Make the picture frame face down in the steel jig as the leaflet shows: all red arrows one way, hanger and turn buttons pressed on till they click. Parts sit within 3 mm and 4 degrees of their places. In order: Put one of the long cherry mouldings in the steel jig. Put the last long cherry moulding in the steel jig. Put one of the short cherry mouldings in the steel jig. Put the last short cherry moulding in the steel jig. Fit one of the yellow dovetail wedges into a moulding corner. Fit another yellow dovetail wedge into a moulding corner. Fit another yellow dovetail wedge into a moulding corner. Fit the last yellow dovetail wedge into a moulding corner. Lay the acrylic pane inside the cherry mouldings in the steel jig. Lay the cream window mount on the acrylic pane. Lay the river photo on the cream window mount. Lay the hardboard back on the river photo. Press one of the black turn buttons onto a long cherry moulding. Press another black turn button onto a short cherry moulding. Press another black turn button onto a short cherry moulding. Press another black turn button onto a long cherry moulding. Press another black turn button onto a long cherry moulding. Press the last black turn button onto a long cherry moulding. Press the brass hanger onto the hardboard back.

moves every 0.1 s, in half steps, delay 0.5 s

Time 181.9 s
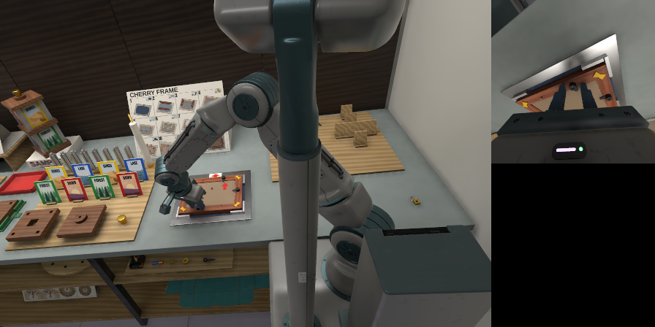C539 R439678427512595527408500540028e497566393

R537464542502506501500
R565474570501510498500
R586484591501512498500
R591490598501512498500
R595496600501512498500
R595498600502512496500
R595500600502512496500
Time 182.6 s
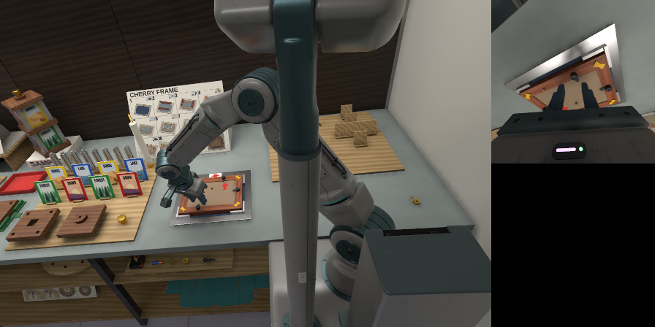C539 R444672433513595528410500543032e504563394

R594500602503512499500
R595500600503512499500
R595498600504512497500
R593500599502512496500
R595500600501512498500
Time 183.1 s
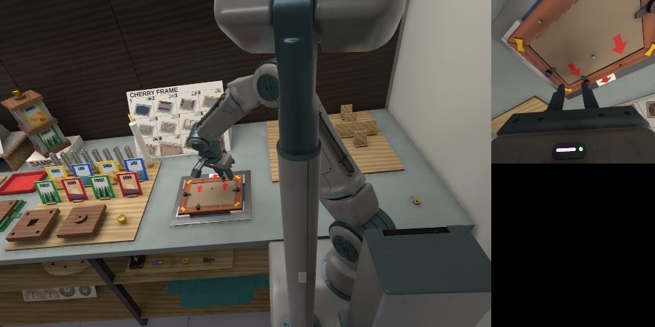C539 R469670459518595527415501553032e515561402

R595500600503512499500
R595500600504512497500
R593500599504512497500
R595500600504512497500
R595500600505512498500
